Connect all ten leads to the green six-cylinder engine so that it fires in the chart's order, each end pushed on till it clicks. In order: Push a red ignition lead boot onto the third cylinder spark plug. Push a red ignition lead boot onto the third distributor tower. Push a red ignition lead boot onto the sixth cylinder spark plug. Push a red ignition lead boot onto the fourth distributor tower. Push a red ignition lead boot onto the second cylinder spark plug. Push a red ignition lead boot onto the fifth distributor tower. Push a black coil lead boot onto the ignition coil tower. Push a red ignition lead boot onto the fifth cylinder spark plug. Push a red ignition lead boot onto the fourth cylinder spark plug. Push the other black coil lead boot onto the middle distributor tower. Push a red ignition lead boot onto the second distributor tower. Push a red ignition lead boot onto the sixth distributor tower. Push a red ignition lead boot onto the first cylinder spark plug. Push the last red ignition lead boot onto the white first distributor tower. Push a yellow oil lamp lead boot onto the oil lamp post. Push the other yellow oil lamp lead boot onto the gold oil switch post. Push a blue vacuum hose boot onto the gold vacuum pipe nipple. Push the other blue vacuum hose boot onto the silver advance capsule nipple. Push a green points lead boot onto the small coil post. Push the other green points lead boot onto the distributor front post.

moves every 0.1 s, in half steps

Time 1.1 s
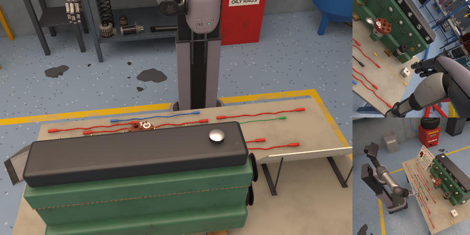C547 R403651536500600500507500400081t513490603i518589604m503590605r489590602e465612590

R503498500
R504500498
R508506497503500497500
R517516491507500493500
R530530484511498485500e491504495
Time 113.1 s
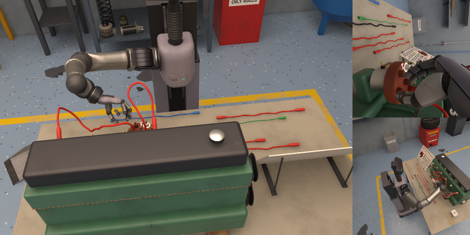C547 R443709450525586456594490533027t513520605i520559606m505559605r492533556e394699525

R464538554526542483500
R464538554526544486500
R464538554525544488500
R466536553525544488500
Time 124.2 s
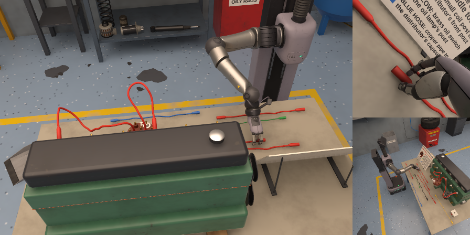C547 R581774477506600501509500400000t517535604i518567606m505529564r490566602e540710563

hold
Ri500494499
Rt500499500i501496501
Rt500498500i501496501
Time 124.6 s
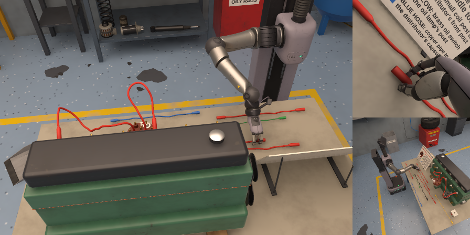C547 R581774477506600501509500400000t517533605i518562606m505529564r490566602e540710563

Ri501496501
Rt500499500i501496501
Rt500501500i502496500
Rt500501500i501495500
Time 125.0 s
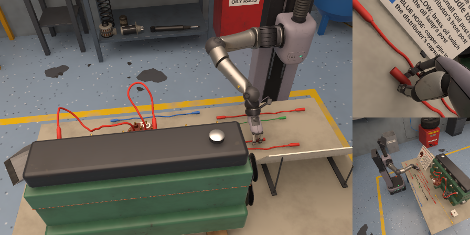C547 R581773477506600501509500400000t517532605i520559607m505529564r490566602e540710563

R501500501i500494499
hold
Rt500501500
Rt500502500i500497500
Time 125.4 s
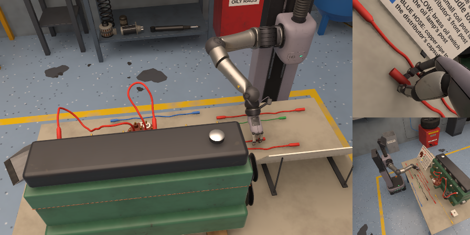C547 R581774477506600501509500400000t517531605i520556607m505529564r490566602e540710563

Rt500504499
Rt500505498
Rt501505498
hold
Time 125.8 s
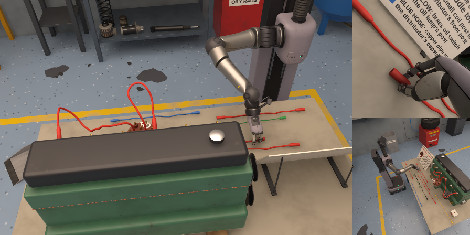C547 R581773477506600501509500400000t517532605i520556607m505529564r490566602e540710563

R503500500t501506498
hold
hold
Rt501507498
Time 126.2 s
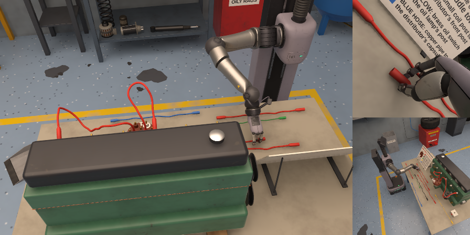C547 R581773477506600501509500400000t517533604i520556607m505529564r490566602e540710563

hold
hold
Rt501508498i498494499
Ri498493499
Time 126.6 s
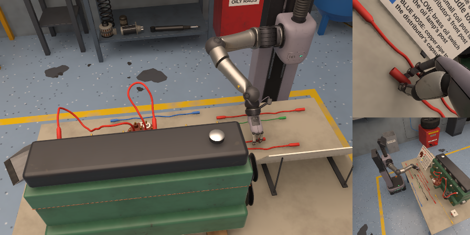C547 R581773477506600501509500400000t517534604i520557607m505529564r490566602e540710563

Rt501508497
hold
R500500500t501506497
hold
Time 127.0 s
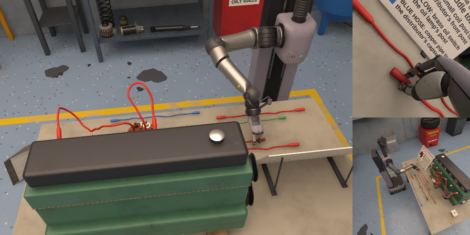C547 R581773477506600501509500400000t517534604i519557608m505529564r490566602e540710563

hold
hold
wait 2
R501500501500502497500
R499496501502502486500
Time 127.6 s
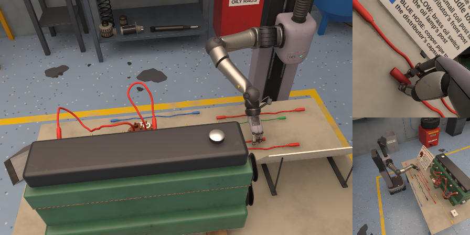C547 R581773477506600501509500400000t517534604i519557608m505529564r490566602e540710563

R497492500503500470500
R494488500504500457500
R496486499503500452500t500500501
R493486499503500449500
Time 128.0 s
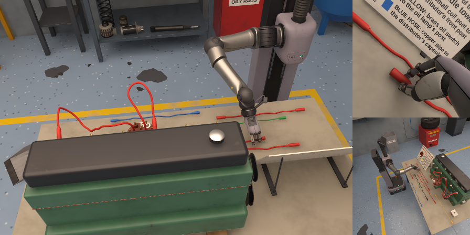C547 R581772477524597503508501400000t517533604i519557608m505529564r490566602e538712566

R494486497505500447500t501501501i499494499
R493486499503500446500t502505499i499495499
R494486497503502446500t502508497
R494486500503502446500i499495499
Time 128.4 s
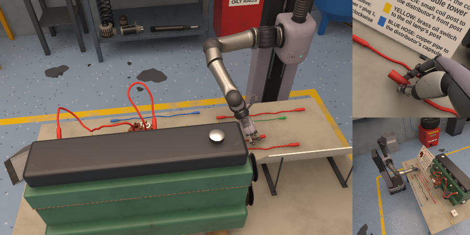C547 R581771477547588505509501400000t517531606i518555607m505529564r490566602e537715568

R496488499505502447500
R497488500505500447500
R499488499505500447500
R499486499503500446500
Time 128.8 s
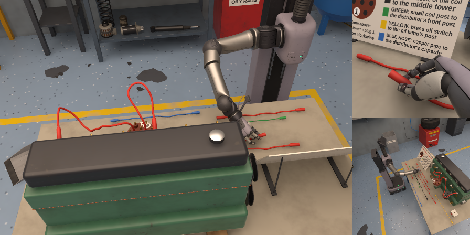C547 R580768477572569507509501400000t517533605i518556608m505529564r490566602e537717568

R497488500503502446500
R497488500503502446500
R499488499503502449500
R499492499502500462500
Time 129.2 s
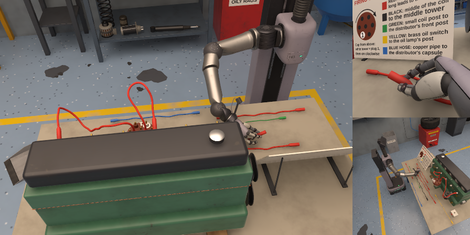C547 R580766477588546508508500400000t517533605i518556608m505529564r490566602e538720566

hold
R500496500
hold
hold
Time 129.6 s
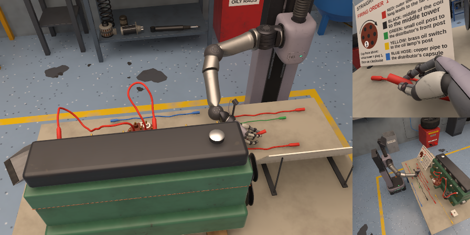C547 R580765477592537508509500400000t518534604i518554607m505529564r490566602e539721564

hold
hold
Rt499500500r500494500
Rt498499501r498496501
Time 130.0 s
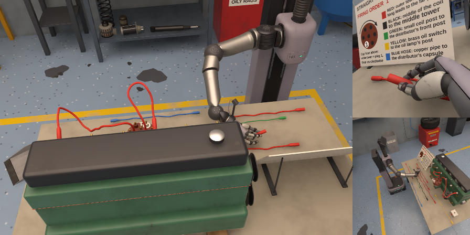C547 R580765477593537508509500400000t518534604i518554607m505529564r490565602e539721564

Rt497499501i499494499r498492498
Rt498502500r499492498
Rt500505498r500492498
Rt502508497i500495499r501492497
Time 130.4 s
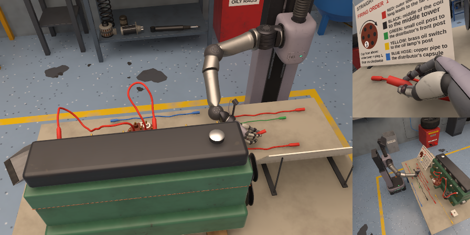C547 R580765477593537508509500400000t515531606i517553607m505529564r488555601e539721564

Rt502508497r501492497
Rt502510496i499494499r501493497
Rt502512495r501493497
hold
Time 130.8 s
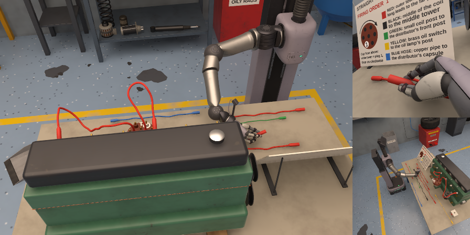C547 R580765477593537508509500400000t517534604i516556608m505529564r489546597e539721564

hold
hold
Rt499499501r501493496
Rt499498502
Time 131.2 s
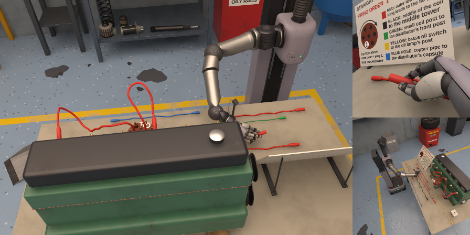C547 R580765477593537508509500400000t517534604i516556608m505529564r490543595e539721564

Rt498500501r501494496
Rt500504500r501494495
Rt501509498r501494495
Rt502514496r501494495
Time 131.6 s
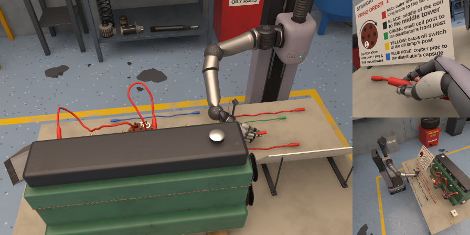C547 R580765477593537508509500400000t516529606i516553608m505529564r491535590e539721564

Rt502512496r501495495
hold
hold
hold
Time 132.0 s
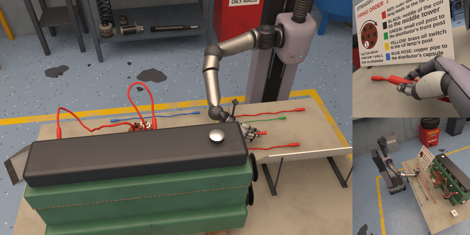C547 R580765477593537508509500400000t518532605i515555608m505528564r492532587e539721564

R489472506501502501500
R476444508502502504500
R462412512503506508500
R457392515503508514500
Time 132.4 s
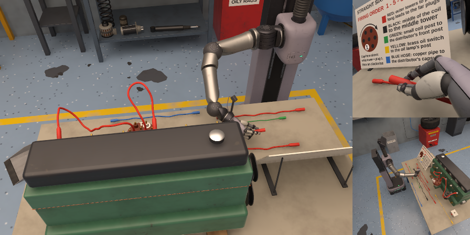C547 R578759478592539507508501400000t518532605i515555608m505528564r492532587e537719568

R454376515507514520500
R454364515510516525500
R452358514511518529500
R452356514510520531500
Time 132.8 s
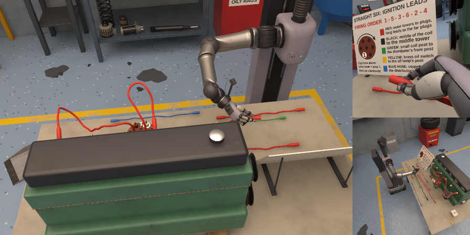C547 R570740480587549503500506400000t518532605i515555608m505528564r492532587e535717576

R450356514511520532500
R450356514510520531500
R451354515511520532500
R452356514511520532500
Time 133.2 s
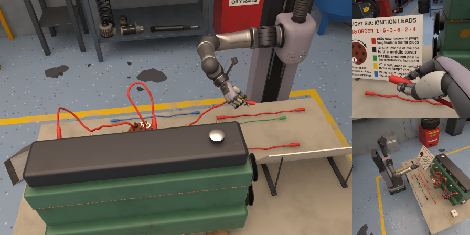C547 R562718482578562497488510401000t518532605i515555608m505528564r492532587e535714576

R455354513511520532500
R458362513510520531500e522440455
R471398511
R485440508505508513500
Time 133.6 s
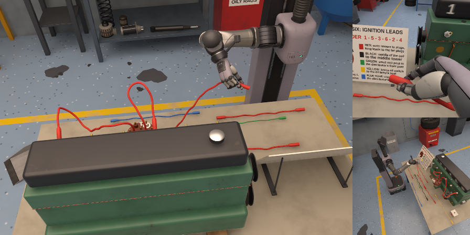C547 R555698483567574493476513404000t518532605i515555608m505528564r492532587e538705570

R494476503
hold
hold
hold
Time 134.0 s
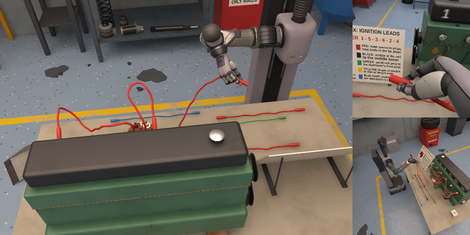C547 R553695484565575494475514404000t518532605i515555608m505528564r492532587e538704569

hold
hold
hold
hold
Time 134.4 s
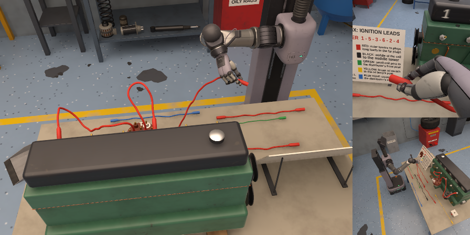C547 R554695484565575494475514404000t519532605i515555608m505528564r492532587e538704569

B502494500
B505482500
B510467500
B514455500
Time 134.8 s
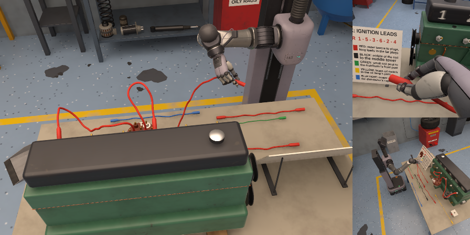C547 R548694482565576494475513404000t519532605i515555608m505529564r492532587e532704567

B516446500
B517442500
B517442500
B516447499
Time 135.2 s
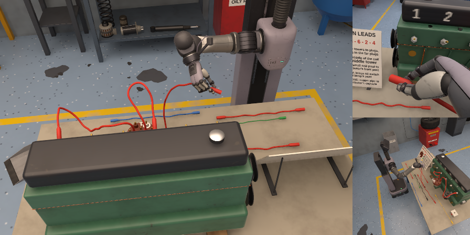C547 R528695474565575494475514404000t519532605i515555608m505529564r492532587e510704558

B513456500
B509469500
B505484500
hold
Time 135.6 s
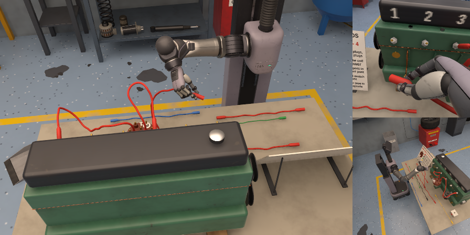C547 R511695467565575494475514404000t519532605i515555608m505529564r492532587e496704552

hold
hold
hold
hold
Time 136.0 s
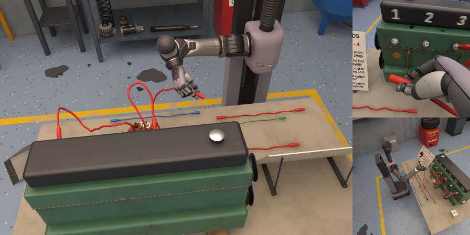C547 R512695467565576494475513404000t519532605i515555608m505529564r492532587e497704553

hold
hold
hold
R507486493502510513500
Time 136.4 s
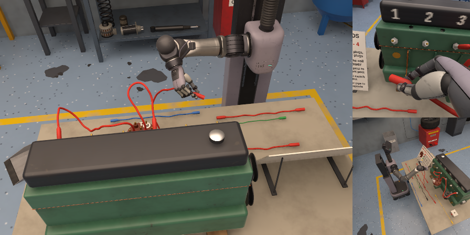C547 R512695467565576494475514404000t519532605i515555608m505529564r492532587e497704553

R513472485503522524500
R523460478504530534500
R524456476503536538500
R524456473502538540500
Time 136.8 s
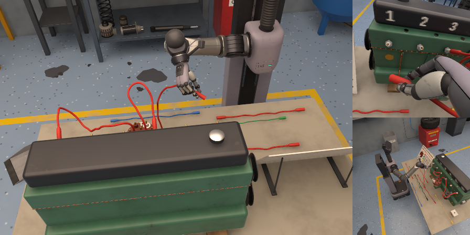C547 R513691464553584488461511409000t519532605i515555608m505529564r492532587e499699550

R521456474500538538500
R524458473499540537500
R524456473496540537500
R524458473496540537500
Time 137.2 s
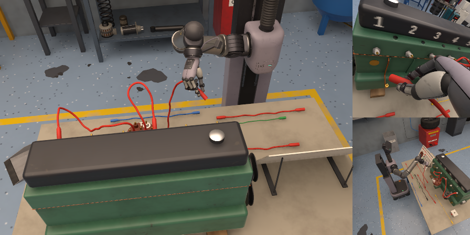C547 R516685460532593479442502419000t519532605i515555608m505529564r492532587e503692546

R524456473493540537500
R524458473490540534500
R524458473487540535500
R526458475486540533500
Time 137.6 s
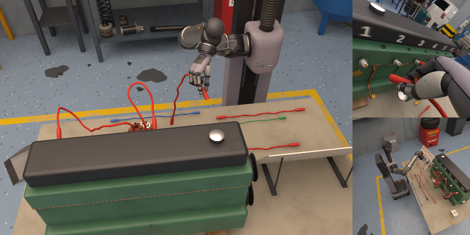C547 R518679455509595471427486433000t519532605i515555608m505529564r492532587e510684541

R523460475484540532500e548468468
R517468475483538531500
R506482473484534526500
R485504472488524519500
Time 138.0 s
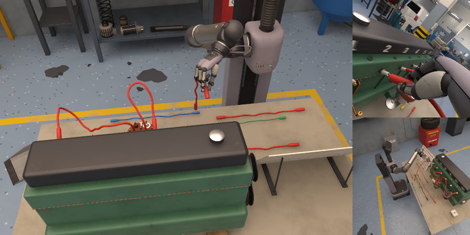C547 R520674450486592464418469451000t519532605i515555608m505529564r492531587e517680537

R463528472491516513500
R442550472
R431564472
R425570472
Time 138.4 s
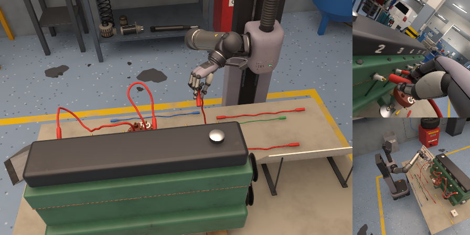C547 R512679446479590461417463458000t519532605i515555608m505529564r492531586e515683536

R427570474
R444552481
hold
hold
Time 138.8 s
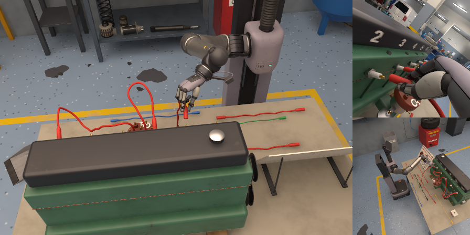C547 R503689442479590461417462458000t519532605i515555608m505529564r492531586e511687537

hold
hold
hold
hold
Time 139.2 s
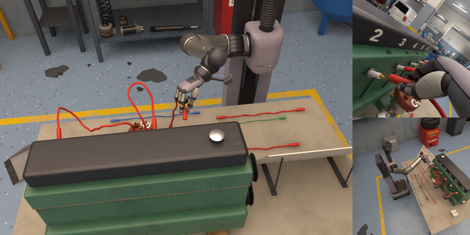C547 R502689442479590461417462458000t519532605i515555608m505529564r492531586e511688537

R503502497507498498500
R502508491511496497500
R501510487
R501510487
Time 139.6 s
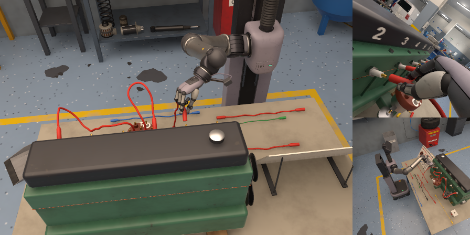C547 R502690441480591465417465456000t519532605i515555608m505529564r492531586e512687536

R504508487
R504508487
R504508487
R502508486
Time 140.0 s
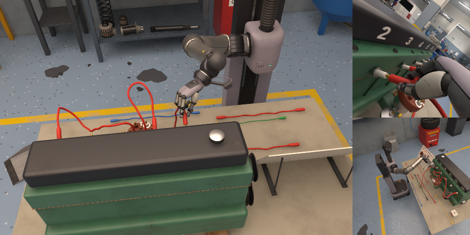C547 R502692439481592465417466455000t519532605i516555608m505529564r492531586e513687534

R502510486
R502512483t497503498r500495495
R502514480t495504497
R502514480i500493499
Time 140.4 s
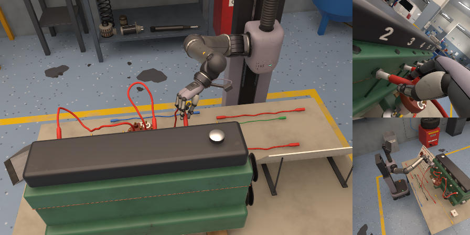C547 R502693438481592465417466455000t518531605i515554608m505528563r492529585e515687533

R502516480t498508497r500497496
R503518479t500512497
R503520476t502512497i500494499r501498497
R504522474
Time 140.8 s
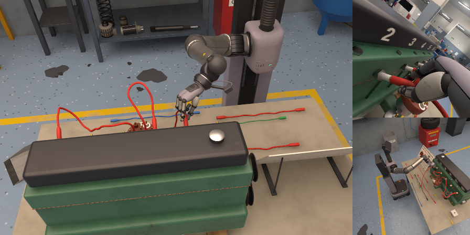C547 R502693436481592465417465456000t515530605i515553608m505528561r492527582e516687531

R503522476
hold
hold
hold
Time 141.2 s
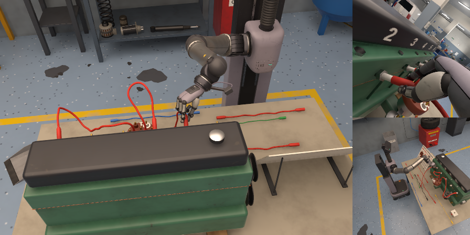C547 R502694435481592465417465456000t515530605i515553608m505528561r493526581e516688531

R502512489
R501508493e494508500
R501504499
R503500503
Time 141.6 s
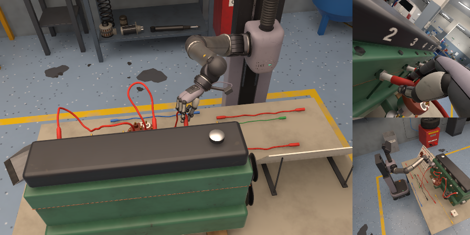C547 R502694435481592465417466455000t515530605i515553608m505528561r493526581e516688531

R502496507
R502492510
hold
R503492508
